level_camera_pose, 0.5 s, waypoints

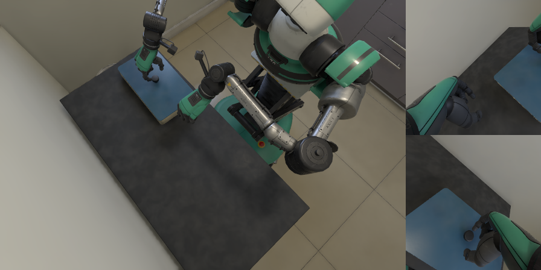R -182 833 562, 18 97 15, -73 23 -64, 29, tips 14 17 124, 15 78 125, 6 44 69, -10 40 61, -21 40 55. L -39 783 363, 0 100 0, 86 0 50, 17, tips 15 -24 124, 15 -69 126, 7 -43 74, -10 -40 66, -21 -39 59. Base. Camera 936, 1 94 34, 100 -1 0
R454708391518597515427523436029t500500500i500500500m500500500r500500500l500500500 L490696341500600500586500550017t500500500i500500500m500500500r500500500l500500500 B500500500

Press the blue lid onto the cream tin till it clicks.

R465690399517597515427523436027t501501500i500499500m500500505r500500504l500500503 Lr500500499
